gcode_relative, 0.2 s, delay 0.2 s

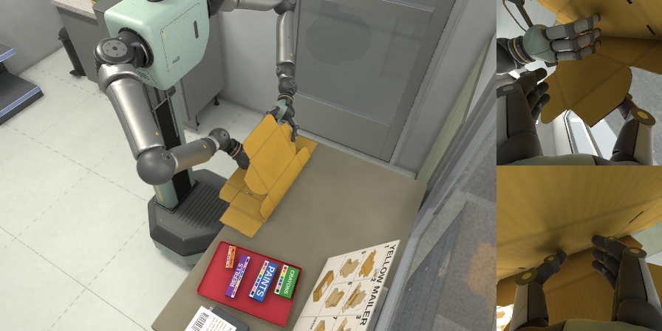R 489 -49 867, 72 27 -63, -10 95 29, 39, tips 0 -29 145, 23 27 146, 0 27 146, -23 27 146. L 465 57 969, 33 -94 -12, 87 35 -33, 97, tips 0 59 145, 23 -57 147, 0 -57 147, -23 -57 147. Base. Camera 888 -810 1934, -35 54 -77, 86 52 -3

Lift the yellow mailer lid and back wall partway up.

T1 G91 G1 X0.2 Y3.3 Z-0.3 A-0.9 B3.4 C-0.2 S52.0
T1 M100 (thumb) 0.0 1.0 0.0
T2 G91 G1 X21.9 Y0.1 Z6.2 A-0.2 B5.9 C0.0 S82.1
T2 M100 (index) 0.0 6.7 0.0
T2 M100 (middle) 0.0 6.7 0.0
T2 M100 (ring) 0.0 6.7 0.0
